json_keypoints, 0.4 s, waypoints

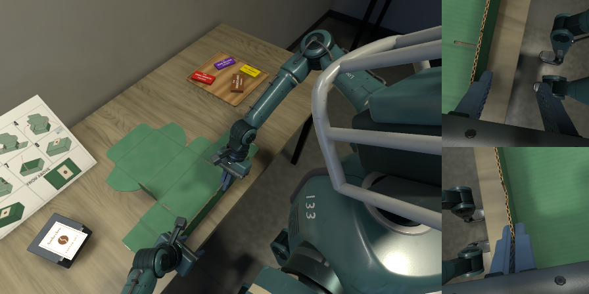R 382 -36 62, -1 46 -89, 100 3 0, 3. L 331 175 62, 1 -50 -86, -100 -1 -1, 56. Base. Camera 116 281 863, 38 -44 -81, -77 -63 -2
{"right": {"points": [382.9, -91.4, 168.6, 370.5, -36.3, 62.1, 393.1, -35.7, 62.2]}, "left": {"points": [329.0, 235.1, 166.2, 293.0, 174.4, 62.0, 368.5, 175.2, 62.8]}, "base": [0.0, 0.0, 0.000]}

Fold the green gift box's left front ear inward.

{"right": {"points": [383.3, -90.7, 159.3, 370.6, -36.9, 52.3, 391.5, -36.2, 52.1]}, "left": {"points": [371.8, 230.4, 145.9, 335.7, 169.7, 41.8, 411.2, 170.7, 42.4]}, "base": [0.0, -0.1, 0.000]}
